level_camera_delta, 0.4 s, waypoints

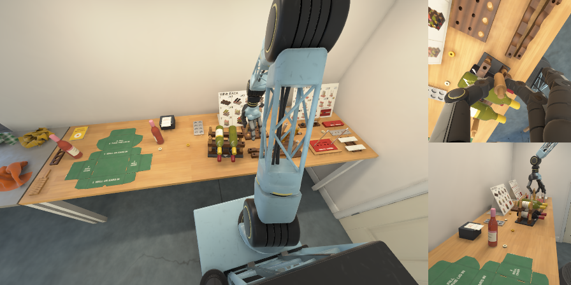R 222 678 671, 3 100 -5, 49 -5 -87, 17, tips 0 -22 175, 30 95 176, 0 19 178, -30 94 176. Base. Camera 921, 0 78 62, 100 0 0

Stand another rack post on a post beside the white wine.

R477517448499502500485t500517493i500500500m500473488r500500500
